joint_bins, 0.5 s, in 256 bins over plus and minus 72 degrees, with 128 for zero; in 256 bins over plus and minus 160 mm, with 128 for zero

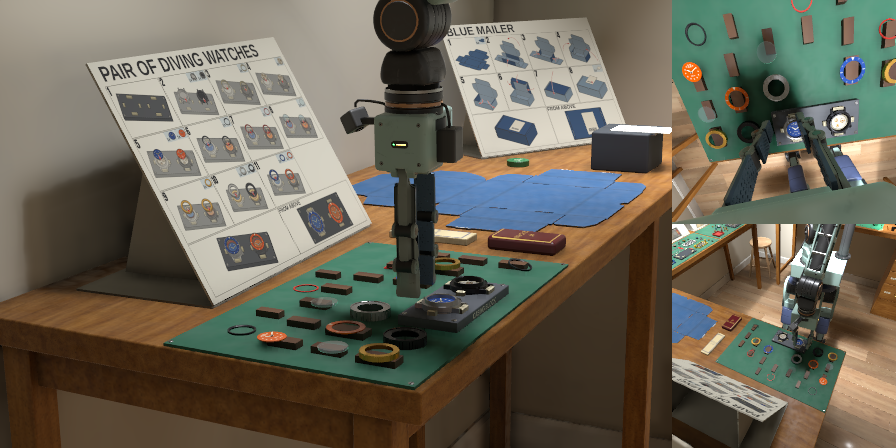R joints -27 37 -21 109 20 38 -6, 488 82 58, -1 -1 -100, 0 -100 1, 43. Torso joints 435. Base. Camera 89 1231 399, 39 -89 -23, -92 -39 -2

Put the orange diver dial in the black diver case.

122 145 128 93 129 146 147 79 128 128 128 128
